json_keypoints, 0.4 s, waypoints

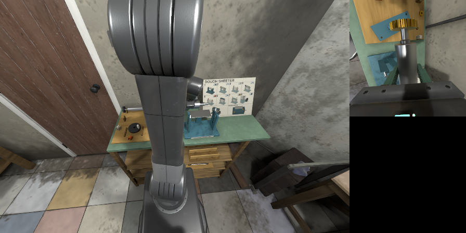R 473 -131 226, 49 1 -87, 87 1 49, 49. Base. Head -5 44. Camera -87 -8 684, 71 -7 -70, -9 -100 0
{"arm": {"points": [414.0, -132.2, 331.0, 442.9, -131.1, 209.6, 502.9, -130.1, 243.4]}, "base": [0.0, 0.0, 0.000], "head": [-0.092, 0.775]}

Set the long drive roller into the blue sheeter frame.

{"arm": {"points": [374.2, -221.7, 336.7, 422.7, -220.4, 223.1, 469.7, -219.8, 258.3]}}
